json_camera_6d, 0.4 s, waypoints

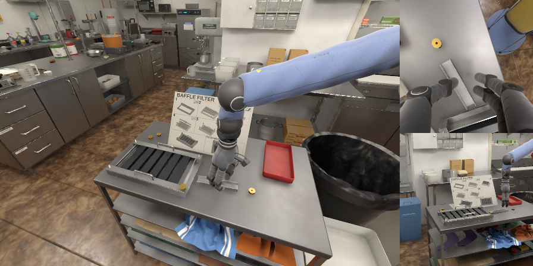R 92 183 684, 0 82 57, -70 41 -58, 33, tips 0 -29 177, 15 27 179, -15 26 178. Head -9 35. Camera 635, 0 -81 -58
{"arm": {"position": [0.092, 0.183, 0.684], "rotation": [0.715, 0.400, -0.574, -0.700, 0.411, -0.584], "gripper": 0.033, "thumb": [0.000, -0.029, 0.177], "index": [0.015, 0.027, 0.179], "middle": [-0.015, 0.026, 0.178]}, "head": [-0.154, 0.617]}

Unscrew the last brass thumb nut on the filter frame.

{"arm": {"position": [0.021, 0.183, 0.684], "rotation": [0.119, 0.571, -0.813, -0.993, 0.067, -0.099], "gripper": 0.033, "thumb": [0.000, -0.029, 0.177], "index": [0.015, 0.027, 0.179], "middle": [-0.015, 0.026, 0.178]}, "head": [-0.153, 0.617]}
